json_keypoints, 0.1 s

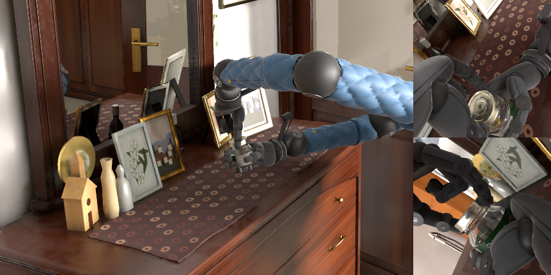R 531 305 112, -30 95 5, 95 30 -10, 18, tips 19 33 119, 26 76 122, 6 59 119, -14 43 57. L 551 280 155, -14 -6 -99, -71 70 6, 22, tips 5 -23 121, 26 -77 123, 6 -45 64, -14 -43 56. Camera -296 1724 688, 52 -80 -30, -84 -53 -5
{"right": {"points": [566.6, 191.0, 105.9, 513.2, 299.8, 113.4, 548.9, 311.1, 109.6], "thumb": [18.6, 33.4, 119.4], "index": [26.3, 76.3, 122.4], "middle": [5.6, 58.7, 118.8], "ring": [-13.6, 43.1, 56.7]}, "left": {"points": [568.1, 287.1, 273.4, 536.3, 294.8, 156.1, 566.1, 265.3, 153.6], "thumb": [5.0, -22.6, 121.3], "index": [26.4, -77.4, 123.2], "middle": [5.6, -44.6, 63.5], "ring": [-13.6, -43.0, 56.4]}}

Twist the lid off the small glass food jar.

{"right": {"points": [561.2, 192.9, 107.0, 516.8, 304.9, 112.1, 538.5, 311.2, 110.5], "thumb": [23.0, 69.1, 100.9], "index": [25.2, 56.7, 120.0], "middle": [5.6, 53.0, 116.6], "ring": [-13.5, 43.2, 56.7]}, "left": {"points": [567.4, 282.6, 275.0, 542.5, 285.9, 157.0, 562.4, 268.9, 155.2], "thumb": [22.2, -71.3, 98.1], "index": [21.3, -22.7, 95.3], "middle": [5.6, -44.1, 64.2], "ring": [-13.5, -43.1, 56.3]}}
